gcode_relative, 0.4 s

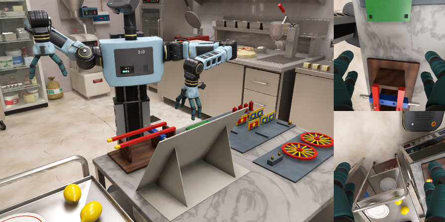R 264 -395 365, 0 0 -100, 0 100 0, 112, tips 19 -66 131, 19 66 131, -19 66 131, -19 -66 131. L 365 197 154, -12 -7 -99, 93 35 -14, 106, tips 19 61 131, 19 -61 131, -19 -61 132, -19 61 131. Base. Camera 1523 -227 645, -90 25 -37, 28 96 -2

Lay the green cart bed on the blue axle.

T2 G91 G1 X-26.6 Y50.2 Z6.3 A0.8 B0.0 C0.3 S111.7
T2 M100 (thumb) 0.0 9.7 -4.6
T2 M100 (index) 0.0 -9.5 -4.5
T2 M100 (middle) 0.0 -9.3 -4.9
T2 M100 (ring) 0.0 9.3 -4.9
